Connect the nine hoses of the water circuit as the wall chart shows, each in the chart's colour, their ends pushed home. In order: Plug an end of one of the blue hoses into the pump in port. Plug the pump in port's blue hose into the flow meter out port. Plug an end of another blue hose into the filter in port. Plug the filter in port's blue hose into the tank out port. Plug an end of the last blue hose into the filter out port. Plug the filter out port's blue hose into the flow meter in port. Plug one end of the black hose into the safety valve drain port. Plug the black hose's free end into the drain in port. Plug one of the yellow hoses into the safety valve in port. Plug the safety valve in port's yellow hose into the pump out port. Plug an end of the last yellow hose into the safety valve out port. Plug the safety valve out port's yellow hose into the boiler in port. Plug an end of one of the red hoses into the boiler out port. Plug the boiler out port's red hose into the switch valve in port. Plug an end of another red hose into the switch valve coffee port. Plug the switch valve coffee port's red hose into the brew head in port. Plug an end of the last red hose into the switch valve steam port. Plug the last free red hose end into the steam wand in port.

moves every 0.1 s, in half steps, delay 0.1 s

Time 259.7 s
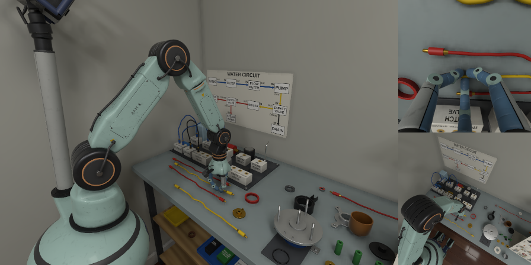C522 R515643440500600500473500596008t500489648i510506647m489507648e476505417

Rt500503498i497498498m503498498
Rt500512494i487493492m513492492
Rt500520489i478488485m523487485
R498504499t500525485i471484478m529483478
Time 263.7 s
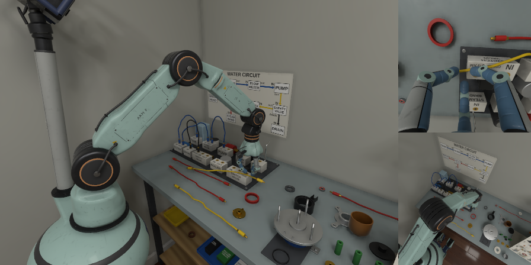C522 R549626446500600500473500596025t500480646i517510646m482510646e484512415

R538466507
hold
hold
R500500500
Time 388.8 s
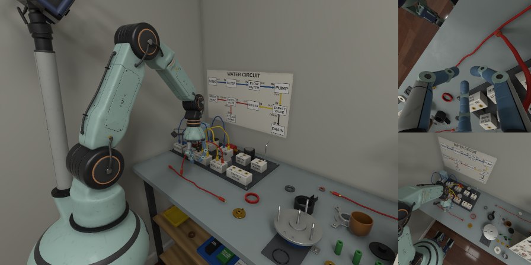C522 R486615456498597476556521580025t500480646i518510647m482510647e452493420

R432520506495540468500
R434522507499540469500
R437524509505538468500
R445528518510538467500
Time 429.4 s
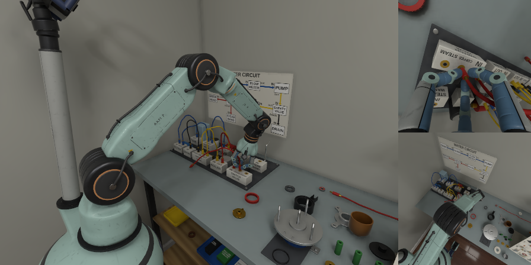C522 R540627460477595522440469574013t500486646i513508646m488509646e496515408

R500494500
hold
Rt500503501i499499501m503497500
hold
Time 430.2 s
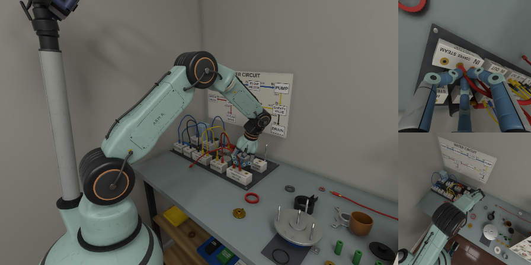C522 R540625460477595522440469574009t500486647i511507646m491506646e495514407

Rm499500500
Rt500508497i490495495m509495495
Rt500515493i482490488m518490488
Rt500519489i476486482m524487482
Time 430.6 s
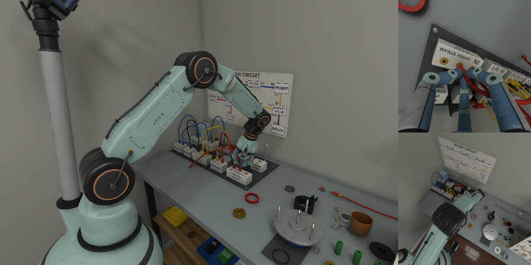C522 R540625460477595522440469574006t500488646i510505647m492504647e495514407

R500502500t500514493i479489486m521489486
R501506498t500513493i478488485m521489485
R504510498t500513493i477488484m522488484
R503518500t500514492i476487483m523488483
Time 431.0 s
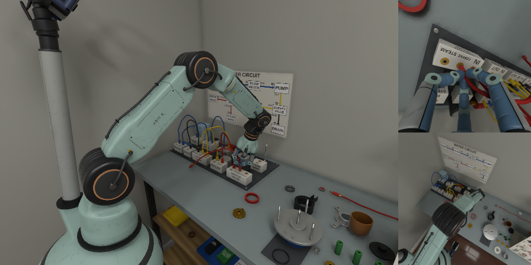C522 R540625459477595522440469574003t500491644i510505646m492503646e495514407

R500526500m524488482
R497532500
R496536502i476486483
Rt500511494i477486484m522488484
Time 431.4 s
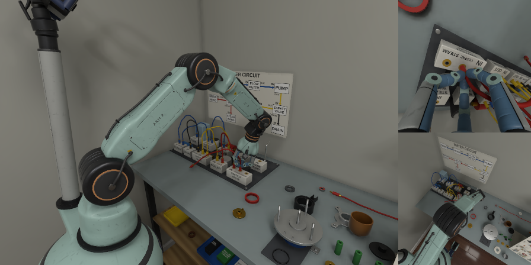C522 R541627459478595522440469574002t500494643i510507646m493504646e496515407

Rt500507496i480488487m519489487
Rt500503499i485491492m514492492
Rt500499502i490494496m508495496
R496528502t500498502i492494497m507496497
R496532502
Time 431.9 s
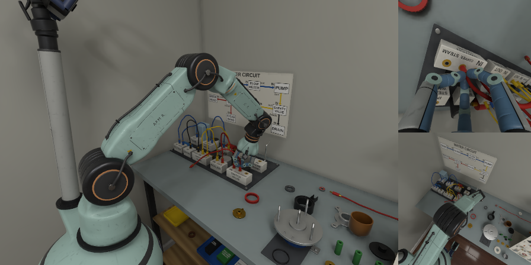C522 R541627459478595522440469574002t500494642i510507646m493505646e496515407

R496536502
R496538502
R496532502
R495514504
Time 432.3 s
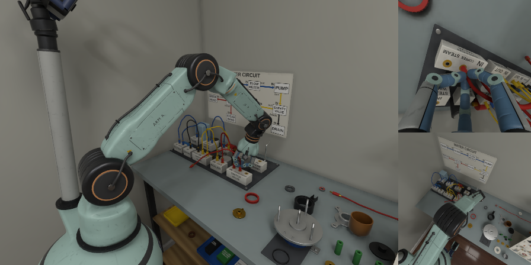C522 R541627459478595523440468573003t500495642i510508646m493506646e497515407

R495496504
R496494502t500495503i495496498m503498498
Rt500491503i502501499m496503499
Rt500489503i506504499m492506500
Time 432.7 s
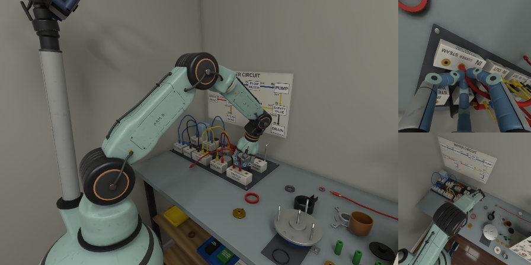C522 R541626459477595522440469574004t500491644i510506647m492503647e496515407

Rt500489502i507504499m491507500
Rt500494501m493505501
Rt500498500
Ri501501501
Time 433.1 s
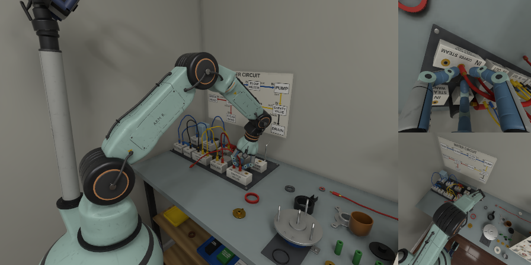C522 R541626459477595522440469574023t500480647i516509646m483510646e496514407

R501496498
R505478494
R510456490
R513446487
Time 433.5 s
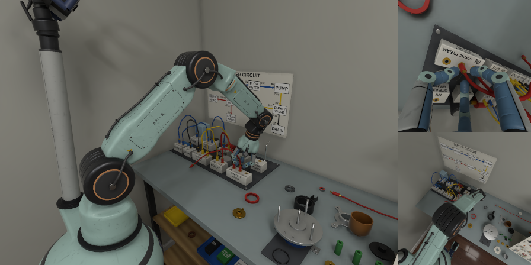C522 R541623459477595522440469574024t500480647i517510647m483510647e495514407

R511450489
R508470493
R502490497
hold
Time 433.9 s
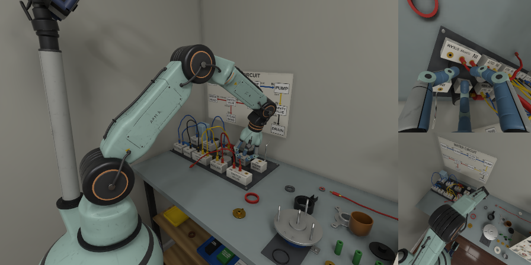C522 R543614457477595522440469574024t500480647i517510647m483510647e494510404

hold
R489494489496512502500
R473488476489526504500
R448480465484546508500
R430480463480562510500
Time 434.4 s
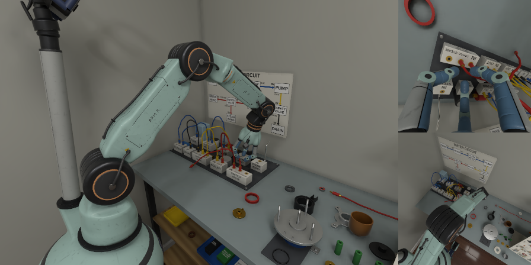C522 R541613454478595520448471580024t500480647i517510647m483510647e491507402

R418486475479572511500
R414494494479574511500
R416502511480574510500
R419508521481574508500
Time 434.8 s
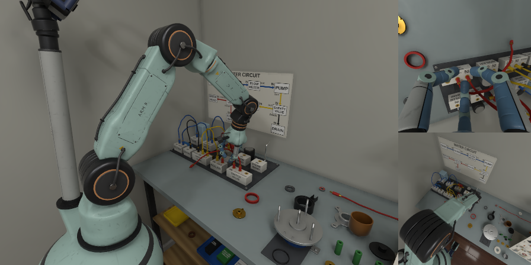C522 R524610449480596517496482598024t500480647i517510647m483510647e479496399

R420512529482574507500
R419514536485574506500
R422520549488574506500
R428526558491572505500
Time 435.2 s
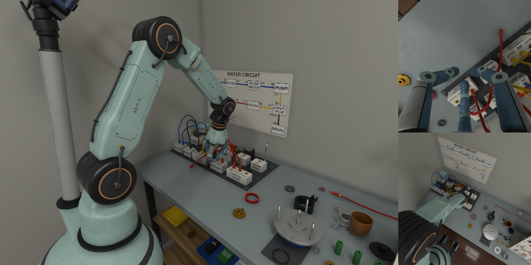C522 R506612455484598514549495587024t500480647i517510647m483510647e471492400

R434530563492574507500
R438532564495574506500
R441532563495574506500
R444532560498574509500
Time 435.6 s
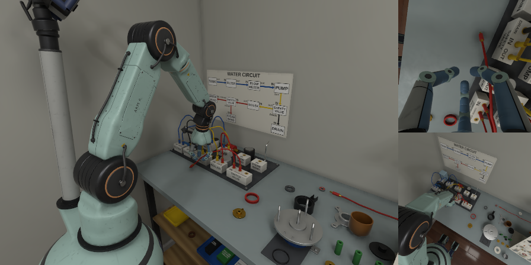C522 R492618468488598516587503549024t500480647i517510647m483510647e467494407

R445534558501574508500
R448536558503572510500
R462542552503560510500
R478550541502544507500
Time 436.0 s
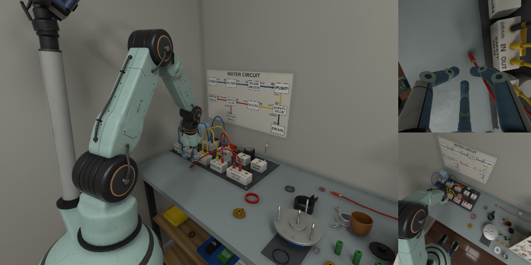C522 R480626481492598520600509497024t500480647i517510647m483510647e463498416

R502550524502526504500
R521544509
R527530501502502501500
R520516497
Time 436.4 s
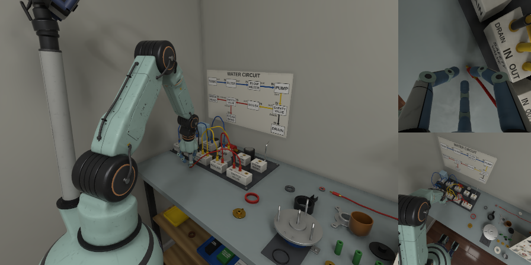C522 R479636487493597522596513475024t500480647i517510647m483510647e465505424

hold
R503502500
hold
R500500500
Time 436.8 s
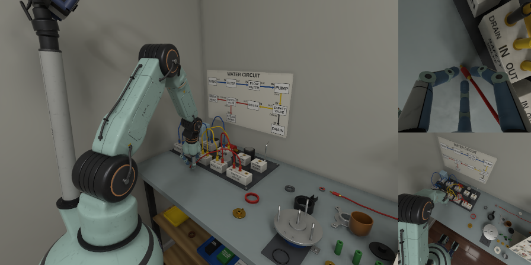C522 R482638487492597523596513475024t500480647i517510647m483510647e467507424

R500500500
R504504501498504506500
R507510500496510512500
R509512502495512516500
R509512502495510516500
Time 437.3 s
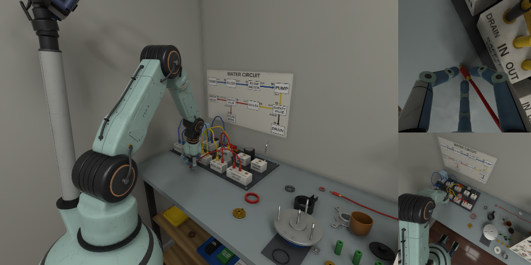C522 R483639487489597522594517472024t500480647i517510647m483510647e469508425

R506506502497506510500
R502502501
hold
Rt500505500i495497500m504497500
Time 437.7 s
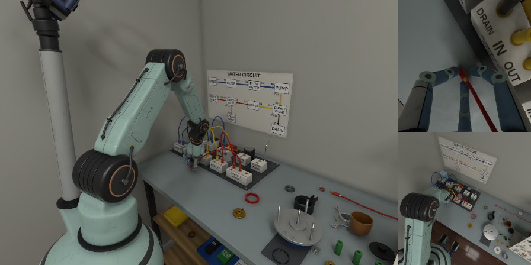C522 R484641487482596520591524467024t500480647i517510647m483510647e472511426

hold
Rt500505500i495497500m504497500
Rt500505500i495497500m505497500
Rt500505500i495497500m505498500
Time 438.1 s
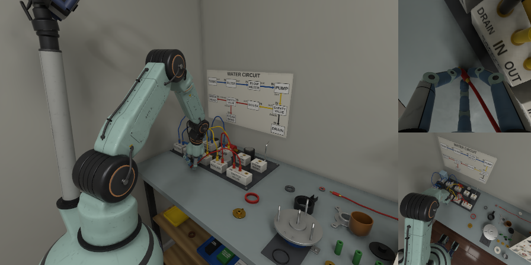C522 R483641487482596520591524467015t500485647i513508647m486508647e472511426

Rt500501499i498499499m501500499
Rt500508496i489493493m511494494
Rt500515491i479488485m520488486
Rt500521487i473484479m526485480
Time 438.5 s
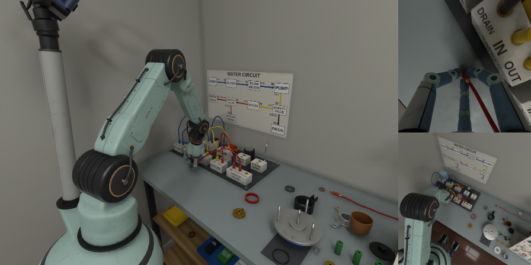C522 R483641487482596520591524467011t500487646i511506647m488506646e472511426

Rt500520488i474486481m525486482
hold
Rm524488483
hold
R500498500
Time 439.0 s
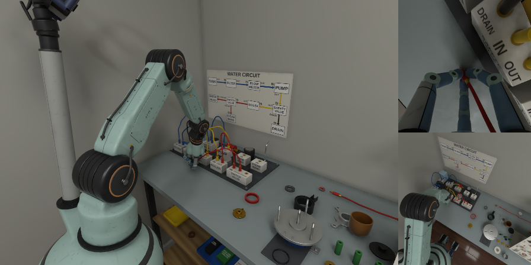C522 R483641487482596520591524467008t500488645i510506646m489505645e472511426

R501488498
R500470497
R500438497500498503500
R500410497502496504500
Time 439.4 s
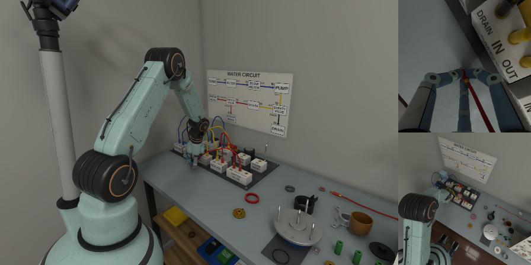C522 R484638487482596520591524467008t500488645i510506646m489505645e471509425

R500386497504492508500
R500372497507490513500
R509370502514492521500
R519374505520496530500
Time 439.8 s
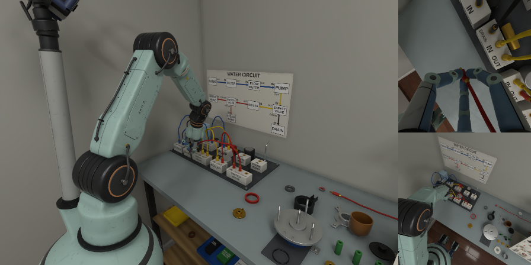C522 R483614487476594523591530473008t500488645i510506646m489505645e467498414

R534384508531502542500
R547394514543510549500
R560412521551514545500
R569432528553514536500
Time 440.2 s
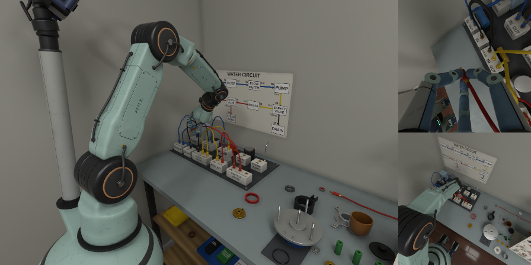C522 R489588489453577543579559482008t500488645i510506646m489505645e470494404

R587460542543516516500
R601488553531520496500
R606510556519520482500
R608524556512518471500
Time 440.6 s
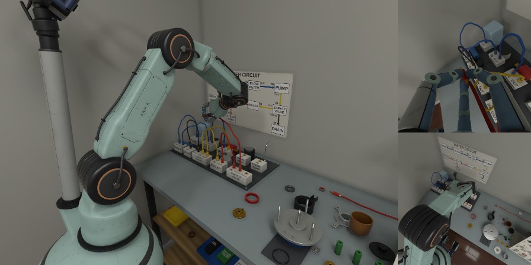C522 R507577498451553569570572494008t500488645i510506646m489505645e480500405

R599538541499510459500m525489483
R590552524483504447500
R579562508472498435500
R570568498464492429500
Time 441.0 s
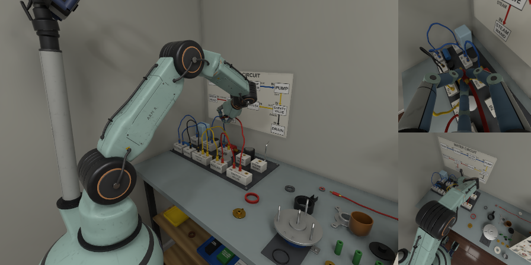C522 R529585506472564571586549489008t500488645i510506646m489506645e486507409

R565568492464486429500
R557562488463478431500
R545554481459472435500
R534546476456466439500
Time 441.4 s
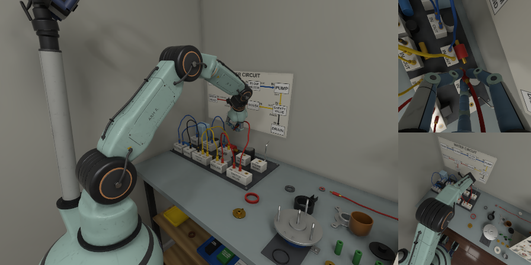C522 R543599504504587550600499494008t500488645i510506646m489506645e484510415

R525542474457462444500
R521542476458462447500
R515548484465468458500
R509550492473474469500
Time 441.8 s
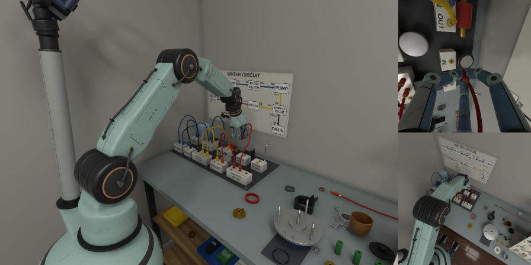C522 R550609497532591526589462526008t500488645i510506646m489506645e481511420

R505554496485484483500
R503550500493494492500
R502540501
R502524501
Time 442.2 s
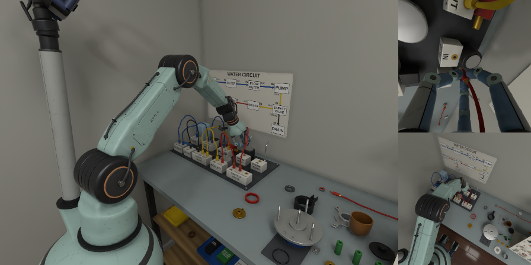C522 R552619496542589519578454542008t500488645i510506646m489506645e482516424

R500512500
hold
hold
R497512500502502501500t500520488i473485479m527488481
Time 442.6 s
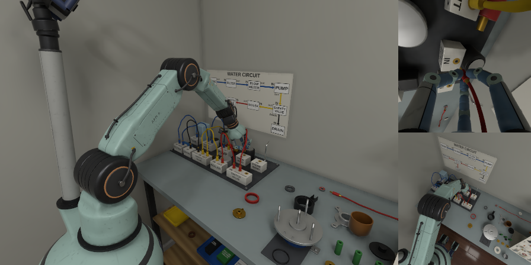C522 R552623496542589519578454542008t500488645i510506646m489506645e482518425

R493522502
R493522502502502501500
R496518499502502501500
R498510499502502501500
